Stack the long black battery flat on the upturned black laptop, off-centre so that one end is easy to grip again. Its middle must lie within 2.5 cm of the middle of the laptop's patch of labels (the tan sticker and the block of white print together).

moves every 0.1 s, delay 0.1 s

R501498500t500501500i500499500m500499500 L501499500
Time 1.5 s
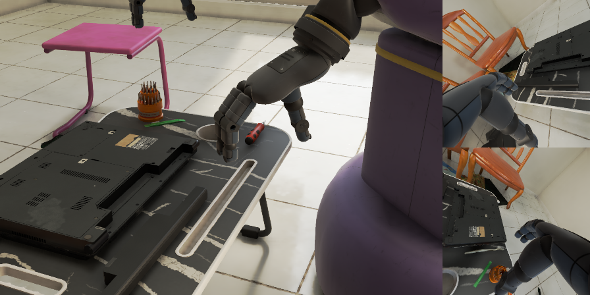C528 R468557490500600500409500460083t517489604i526592607m507592607e552515541 L508572392501600500592499540083t517511604i526408607m507408607e592533358

R501502491499502500500t500511501i500488500m500488500 L502498498
R502507477498506500500 L505497494
R502511464498509500500i500491500m500491500 L510495487
R503513455497511500500t500504500i500496500m500496500 L514493481
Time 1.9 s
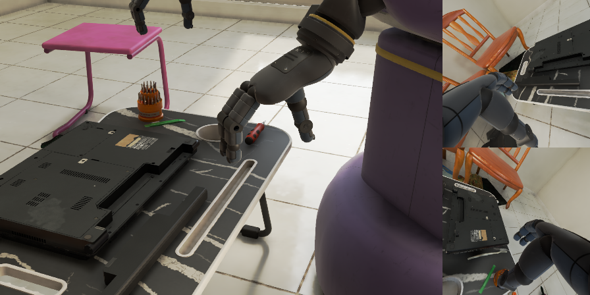C528 R468559484500600497406499465067t517499605i526581607m507581607e552519537 L509571390501600500592499540083t517511604i526408607m507408607e593532357

R503514451496512499500t500507501i500496500 L519491475
R503515450497511499500t500501500i500499500e499520453 L522490470
R503515450497511500500e491513466 L523489468
R503515451496512500500e486509474 L524489468
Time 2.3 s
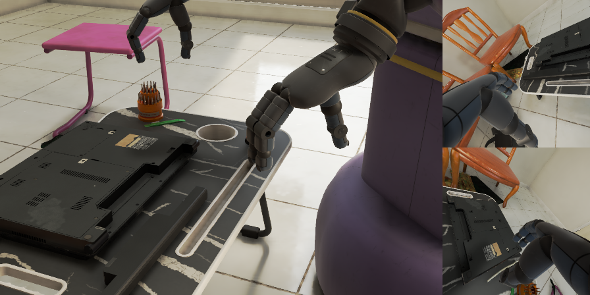C528 R469566462500600493402499482060t517503606i526579607m507579607e554530516 L517568379501600500592499540083t517511604i526408607m507408607e601529348

R503515451496512500500e482508475 L523490471
R503515451496512500500e479507474 L519491475
R503514451496512499500e477505473 L514493480
R503514451496511499500e475503471 L510494487
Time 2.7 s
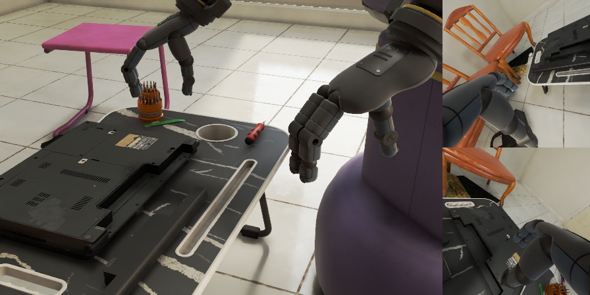C528 R471573440499599487400499501062t517501605i526579607m507579607e547533504 L527564366501600500592499540083t517511604i526408607m507408607e612522336

R503515451496511500500e474502469 L506496494
R503516452496512500500e473500466 L502498498
R503517452496512499500e472497463
R503519453496512499500e476494458
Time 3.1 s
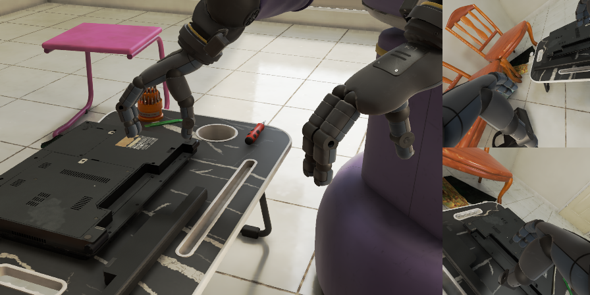C528 R472581418497598482402500518062t517501605i526579607m507579607e536534491 L529563364501600500592499540083t517511604i526408607m507408607e615519332

R503520457496511499500e480491458
R503519463496510500500e480489461
R502516472497508500500e482488468
R501512481498505499500e486489475
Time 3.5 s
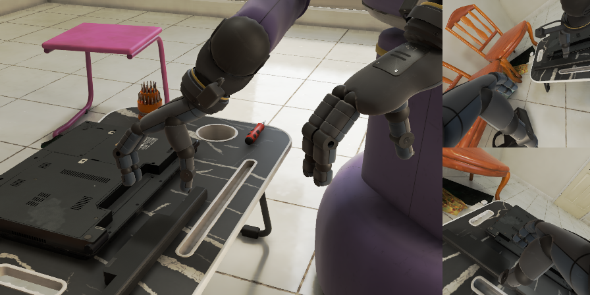C528 R473589401495597478405502532062t517501605i526579607m507579607e526531473 L528563364501600500592499540083t517511604i526408607m507408607e615519332

R501506489499503499500e491493485
Re496497494
hold
hold
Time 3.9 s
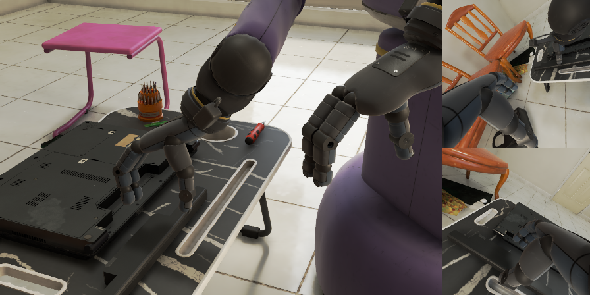C528 R473593395494597477407504538062t517501605i526579607m507579607e522528466 L528563364501600500592499540083t517511604i526408607m507408607e615519332

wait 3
R500498501 L501498501
hold
R500498501
hold
hold
R499511496499500501500t500502500e492494490
R498523493t500507501i500496500m500498500e487487480
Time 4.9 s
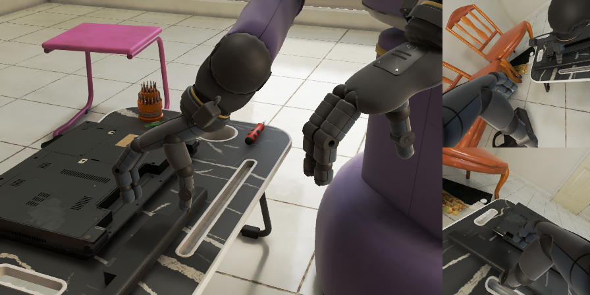C528 R473593395495597477407504537062t517501605i526579607m507579607e522528466 L529563364501600500592499540083t517511604i526408607m507408607e615519332

R498524495t500503500i500497500m500497500e489486477
R500520499t500507500i500495500e493488479
R501515500t500499500i500499500m500500499e496490483
R500508501m500500499e498492486
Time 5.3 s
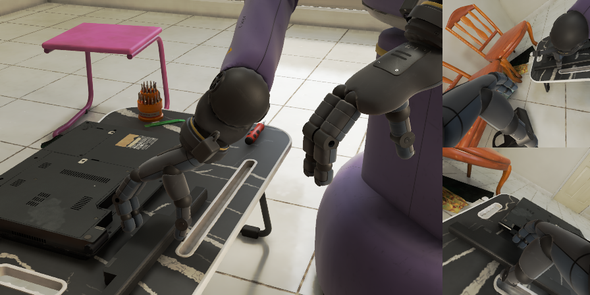C528 R472603393493597476407503537054t517506606i526576607m507576607e518523458 L529563364501600500592499540083t517511604i526408607m507408607e615519332

R500503501m500501500
hold
R501499501
hold
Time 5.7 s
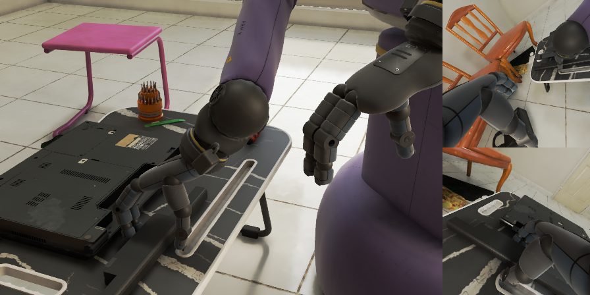C528 R472606393493597476407503538055t517505606i526576606m507576606e518521454 L529563364501600500592499540083t517511604i526408607m507408607e615519332

Rt500504500i500495500m500495500
R501499502
Ri500495500m500495500
Rt500504500i500495500m500495500
Ri500495500m500495500
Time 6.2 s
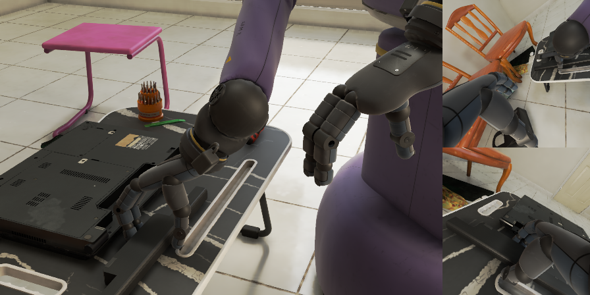C528 R471606393493597476407503537048t517508606i526572607m507572607e518521455 L529563364501600500592499540083t517511604i526408607m507408607e615519332

Rt500504500i500495500m500501500
Rt500504500i500495500m500502500
Ri500495500m500502500
Rt500504500
Rt500504500
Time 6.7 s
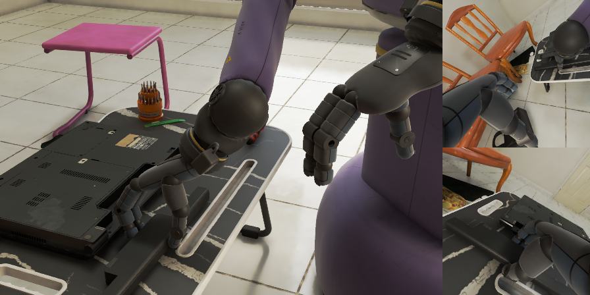C528 R471606394493597476407503537041t517514606i526570607m507570607e518521455 L529563364501600500592499540083t517511604i526408607m507408607e615519332

Rt500499500
hold
Rt500506499m500498499
Rt501519496i500487497m500493499
Rt502530491i500479494m500488497
Rt503531490i500477493m500488497
R502497501t503531490i500477493m500487497
R501490501e493502508
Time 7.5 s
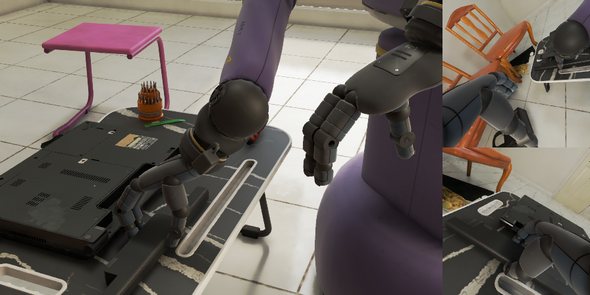C528 R471606394493597476407503537036t517517605i526568606m507569606e518521455 L529563364501600500592499540083t517511604i526408607m507408607e615519332

R499481501499501500500t503528492i500479494m500488498e486502516
R496471504t503530490i500478493e479503525
R497465509t503531489m500487497e476502530
R497470514i500478493e480501529
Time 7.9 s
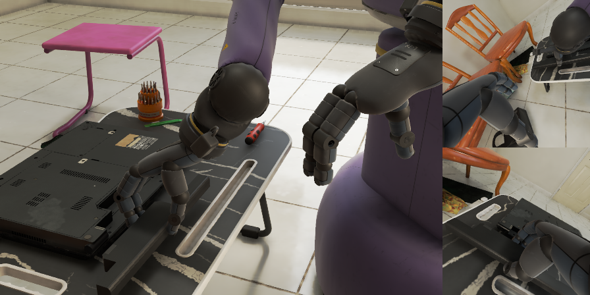C528 R471599394493597476408503538036t517516606i526568606m507568606e512522462 L529563364501600500592499540083t517511604i526408607m507408607e615519332

R497478515e487500523
R498488510 L501499500
hold
hold
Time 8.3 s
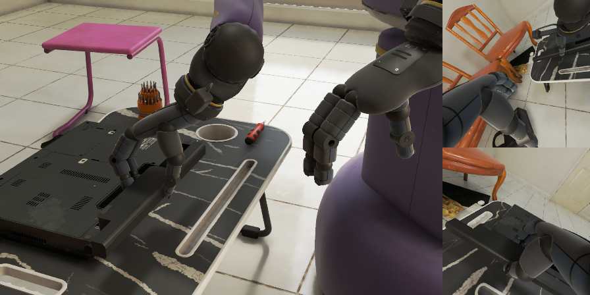C528 R470590400493597476408503538036t517517605i526568606m507568606e506523473 L529563364501600500592499540083t517511604i526408607m507408607e615519332

hold
R497497511
R494497524
R491498536500499500500
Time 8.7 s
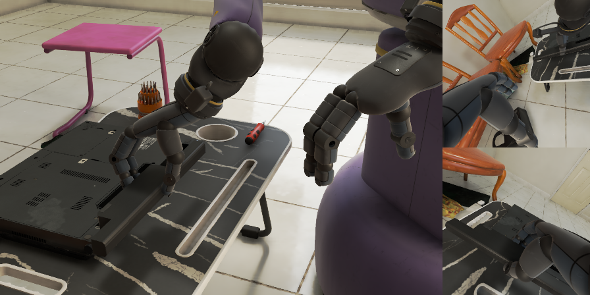C528 R470590401494597476408503538036t517517605i526568606m507568606e506523474 L529563364501600500592499540083t517511604i526408607m507408607e615519332

R489497541
R488498544e491497540
R489498543500500501500e491494539
R489498543500499501500e493493539
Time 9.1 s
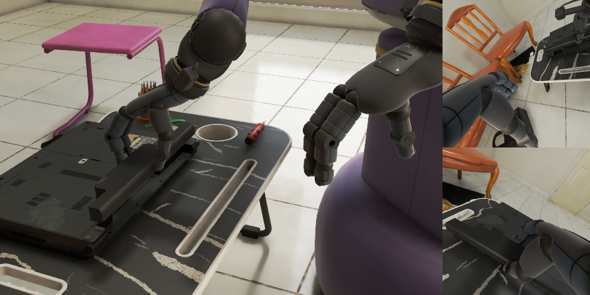C528 R465590418494597476407503537036t517517605i526568606m507568606e503523492 L529563364501600500592499540083t517511604i526408607m507408607e615518332

R489497544e495492538
R489497544e497489537
R489498543e498488534
R490501539e499489529
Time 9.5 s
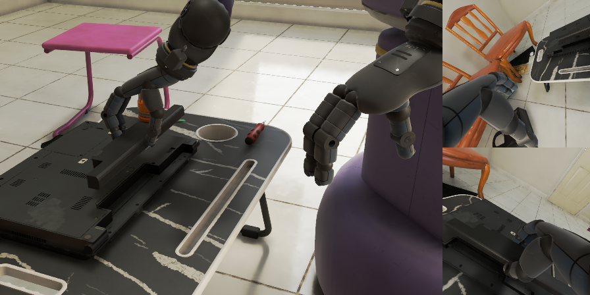C528 R460590438493597476407503536036t517517605i526568606m507568606e500519509 L529563364501600500592499540083t517511604i526408607m507408607e615519332

R492504532e500492521
R495508521e501497510
R497512512
R499512505
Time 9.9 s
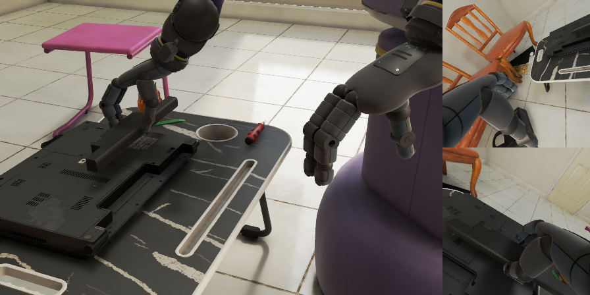C528 R457592451494597476407503537036t517517605i526568606m507568606e500516519 L529563364501600500592499540083t517511604i526408607m507408607e615519332

R501509501
R501505500
R500502501
hold
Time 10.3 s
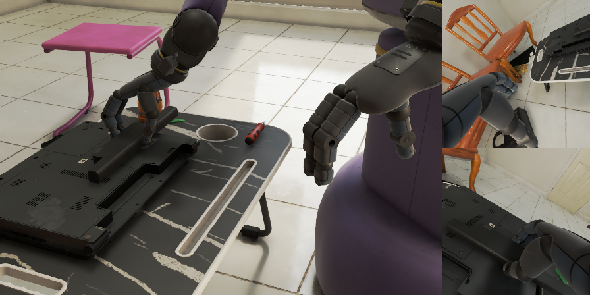C528 R456598453494597476407503537036t517517605i526568606m507568606e502517518 L529563364501600500592499540083t517511604i526408607m507408607e615519332

hold
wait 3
R501498499
hold
hold
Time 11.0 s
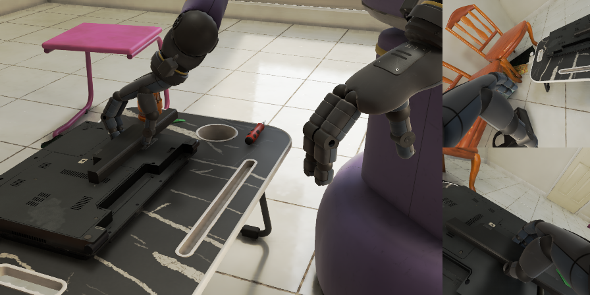C528 R456598453493597476407503537036t517517605i526568606m507568606e502518517 L529563364501600500592499540083t517511604i526408607m507408607e615519332

hold
R501499500t501516497i500488498m500494499
R501500500t499500500i500500501m500500501
Rt500498500i500502500m500502500
Rt500496500i500504500m500504500
Rt500488499i500510499m500510499
Rt500484499i500514499m500515499
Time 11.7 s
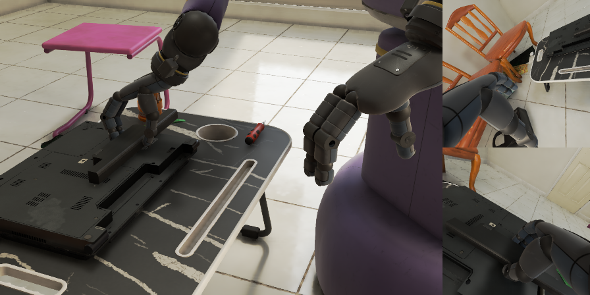C528 R456598452493597476407503537043t516512606i526571607m507571607e502518517 L529563364501600500592499540083t517511604i526408607m507408607e615519332

Rt500490500i500508500m500515499
R500498501i500501500m500511499
R500490501m500508500
R500479500t500501500m500503500
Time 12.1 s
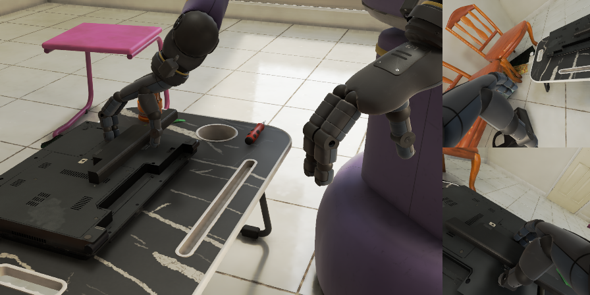C528 R456598453493597476407503537068t516500605i526583606m507583606e502518517 L529563364501600500592499540083t517511604i526408607m507408607e615519332

R503468500m500497500e493489512
R506462501m500496500e492486515
R512461503
R518464504
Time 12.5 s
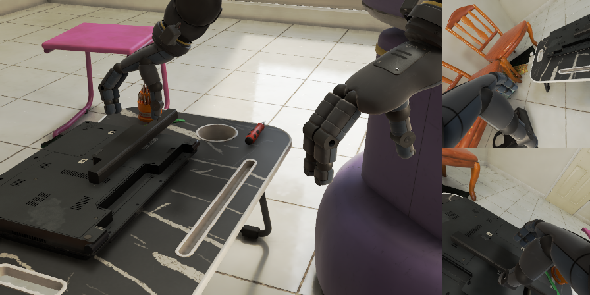C528 R458584453493597476407503537063t516501605i526580606m507580606e500513523 L529563364501600500592499540083t517511604i526408607m507408607e615519332

R517472504
R512480503
R507489501
R503496500
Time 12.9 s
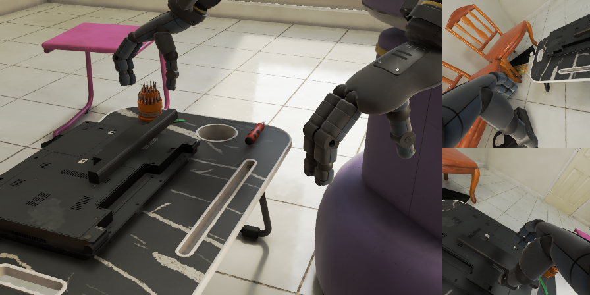C528 R465573454493597476407503537063t516501605i526579606m507579606e500510529 L529563364501600500592499540083t517511604i526408607m507408607e615519332

hold
hold
hold
hold
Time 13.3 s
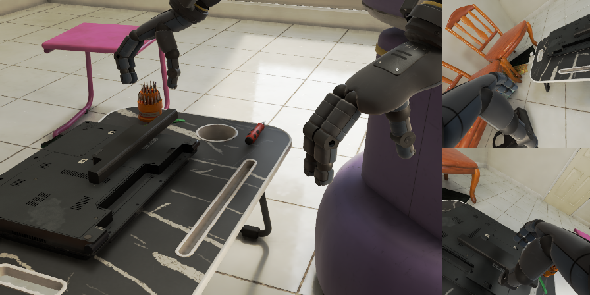C528 R465573454494597476407503537063t516501605i526579606m507579606e500510529 L529563364501600500592499540083t517511604i526408607m507408607e615519332

hold
hold
hold
hold
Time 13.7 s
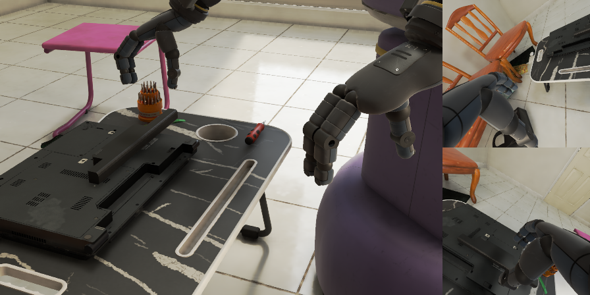C528 R465573454494597476407503537063t516501605i526579606m507579606e500510529 L529563364501600500592499540083t517511604i526408607m507408607e615519332

done
